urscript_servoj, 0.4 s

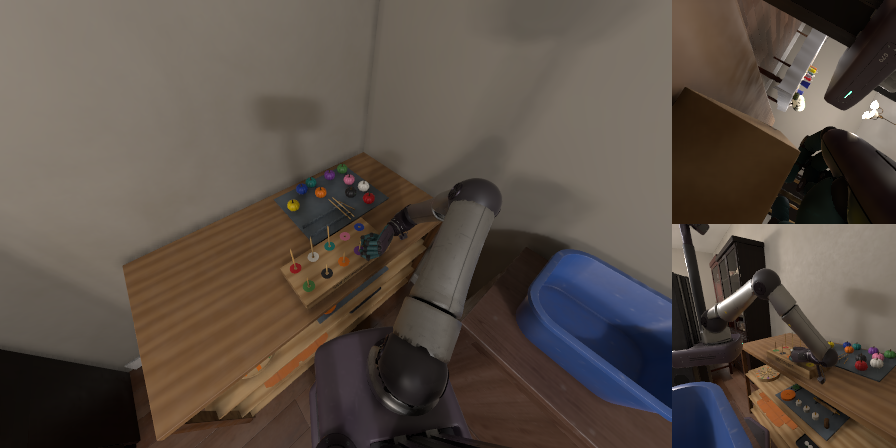R joints 38 69 20 79 27 97 128, 464 -5 70, 21 95 -24, -98 20 -5, 6, tips 18 31 107, 18 62 108, 7 43 74, -10 41 64, -21 39 59. Torso joints 638. Base. Head -8 50. Camera 19 141 759, 63 -9 -77, -14 -99 0
servoj([0.6641, 1.2032, 0.3464, 1.3781, 0.4640, 1.6953, 2.2368])
rq_move(238)
set_thumb([0.018, 0.031, 0.107])
set_index([0.018, 0.062, 0.108])
set_middle([0.007, 0.043, 0.074])
set_ring([-0.010, 0.041, 0.064])
set_little([-0.021, 0.039, 0.059])
set_torso([0.638])
set_base([0.000, 0.000, 0.0000])
set_head([-0.1420, 0.8765])

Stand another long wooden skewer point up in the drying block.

servoj([0.6767, 1.1630, 0.3512, 1.3941, 0.4268, 1.7135, 2.2278])
set_ring([-0.010, 0.040, 0.066])
set_little([-0.021, 0.039, 0.060])
set_torso([0.639])
set_base([0.000, 0.000, 0.0001])
